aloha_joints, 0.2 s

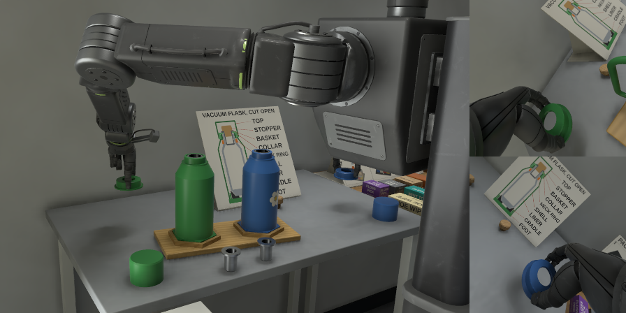R joints 82 90 -116 128 27 -44 72, 400 -355 119, 0 0 -100, 100 -7 0, 53, tips 13 8 105, 20 74 106, 5 74 105, -8 33 49, -18 34 44. L joints 97 44 -128 83 94 -22 9, 612 229 139, 0 0 -100, -86 51 0, 53, tips 13 -8 105, 20 -73 106, 5 -74 105, -8 -34 50, -18 -33 45. Torso joints 752. Base. Camera -402 738 501, 74 -62 -26, -63 -77 3
[1.694, 0.767, -2.225, 1.442, 1.649, -0.376, 0.149, 0.66, 0.013, -0.008, 0.105, 0.020, -0.073, 0.106, 0.005, -0.074, 0.105, -0.008, -0.034, 0.050, -0.018, -0.033, 0.045, 1.433, 1.564, -2.031, 2.235, 0.469, -0.775, 1.264, 0.66, 0.013, 0.008, 0.105, 0.020, 0.074, 0.106, 0.005, 0.074, 0.105, -0.008, 0.033, 0.049, -0.018, 0.034, 0.044, 0.752, 0.000, 0.000, 0.000]

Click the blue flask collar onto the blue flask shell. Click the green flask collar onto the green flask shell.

[1.839, 0.821, -2.131, 1.669, 1.467, -0.580, 0.410, 0.48, 0.014, -0.026, 0.102, 0.019, -0.064, 0.105, 0.005, -0.062, 0.104, -0.008, -0.035, 0.048, -0.018, -0.034, 0.043, 1.537, 1.509, -1.938, 2.401, 0.673, -0.921, 1.091, 0.47, 0.013, 0.028, 0.103, 0.020, 0.064, 0.106, 0.005, 0.064, 0.104, -0.008, 0.034, 0.047, -0.018, 0.034, 0.044, 0.753, 0.000, 0.000, 0.000]
